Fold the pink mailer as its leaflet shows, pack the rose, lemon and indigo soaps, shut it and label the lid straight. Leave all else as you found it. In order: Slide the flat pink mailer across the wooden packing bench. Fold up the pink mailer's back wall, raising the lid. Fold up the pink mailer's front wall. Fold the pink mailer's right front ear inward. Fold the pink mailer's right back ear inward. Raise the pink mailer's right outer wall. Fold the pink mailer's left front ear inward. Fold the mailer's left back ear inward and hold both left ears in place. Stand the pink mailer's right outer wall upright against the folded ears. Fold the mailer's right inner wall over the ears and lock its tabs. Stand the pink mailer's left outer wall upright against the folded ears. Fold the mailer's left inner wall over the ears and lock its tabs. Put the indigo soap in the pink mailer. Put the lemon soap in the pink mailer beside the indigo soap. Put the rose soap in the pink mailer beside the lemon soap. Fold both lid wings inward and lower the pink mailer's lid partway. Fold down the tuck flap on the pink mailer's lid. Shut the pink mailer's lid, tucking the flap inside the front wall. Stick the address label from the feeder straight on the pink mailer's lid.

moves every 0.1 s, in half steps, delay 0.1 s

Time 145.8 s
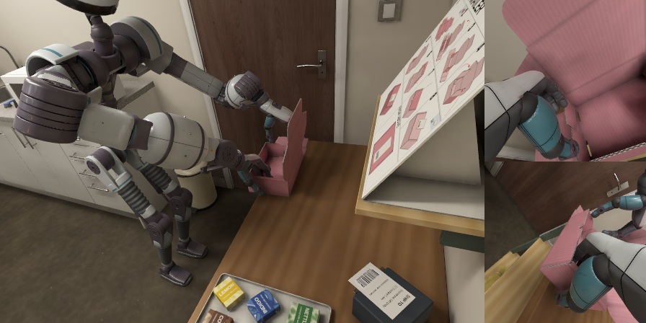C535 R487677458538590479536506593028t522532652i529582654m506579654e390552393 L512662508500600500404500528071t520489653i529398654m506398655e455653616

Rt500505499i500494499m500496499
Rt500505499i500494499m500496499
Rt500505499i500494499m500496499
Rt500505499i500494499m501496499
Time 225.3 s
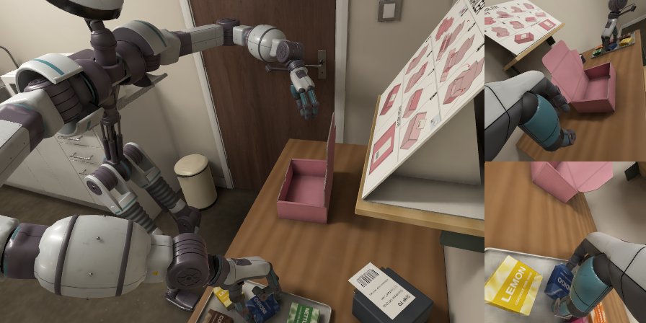C535 R480677350516595474586500551041t522515654i521599655m508554593e352569336 L536638510507597476474525593036t521470653i530413655m505414654e468582643

Rt500515498i502482498m500499496
Rt500517498i502482498m500499496
Rt501519498i503481498m500500496
Rm500500496
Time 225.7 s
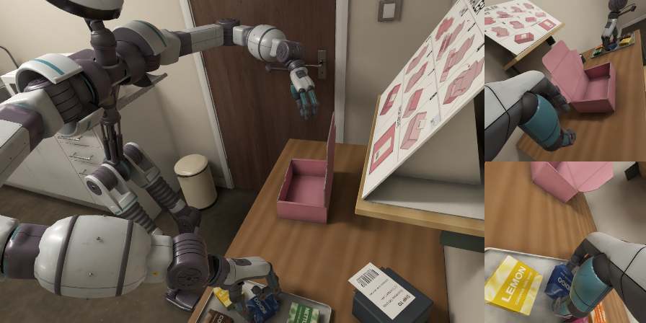C535 R480677350516595474586500551039t521516653i521597654m508553589e352569336 L536638510507597476474525593036t521470653i530413655m505414654e468582643

Rm500500496
Rm500500496
hold
Ri501482497m500500496
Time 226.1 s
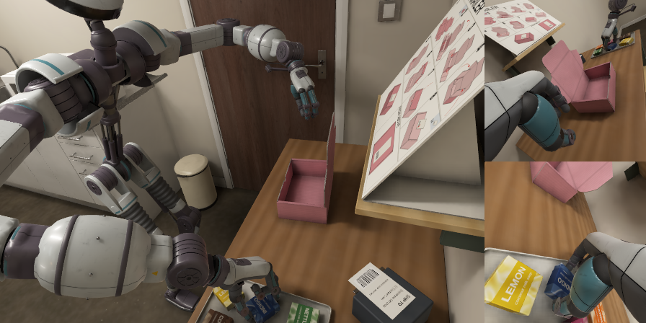C535 R480677350516595474586500551039t521516653i522597655m509554584e352569336 L536638510507597476474525593036t521470653i530413655m505414654e468582643

R500496500
R500486500m500501497e498490499
R505460507e496482500
R511430520500504500500e491476499
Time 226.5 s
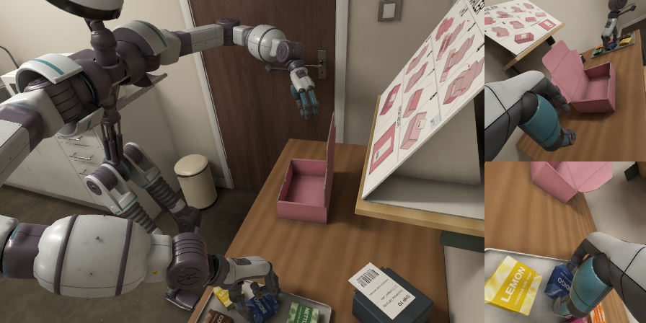C535 R480676350516595474586500552039t521516653i521596655m509554580e352569336 L536638510507597476474525593036t521470653i530413655m505414654e468582643

R527422546501510498500m500501499e504476500
R540446574501518498500
R552466593499522497500
R555478600499522497500
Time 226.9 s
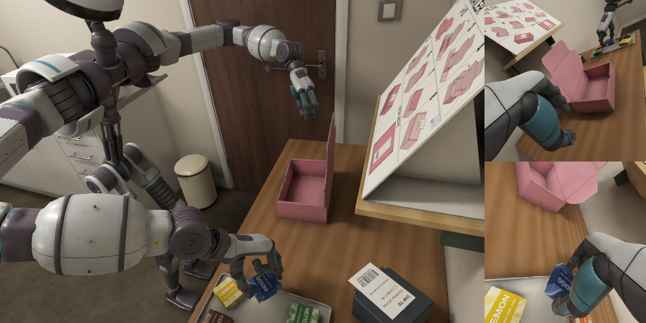C535 R485663359515595474589499546040t521516653i521596655m508555579e353565336 L535638510507597476474525593036t521470653i530413655m505414654e468582643

R555480600500522496500
R555478600501524494500e581514513
R552478600501524494500e588512517
R553480603500522496500e595510521
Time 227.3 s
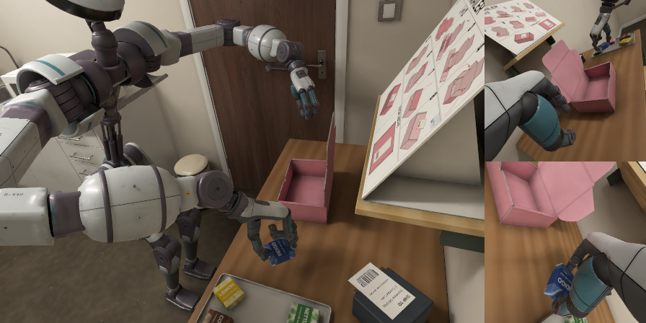C535 R496658379512595471595497531040t521516653i521596655m508556579e368568337 L536638510507597476474525593036t521470653i530413655m505414654e468582643

R548488605500522496500e598518527
R547492606500524496500e602518532
R541494608500524496500e606522541
R536500609499522497500e607524547
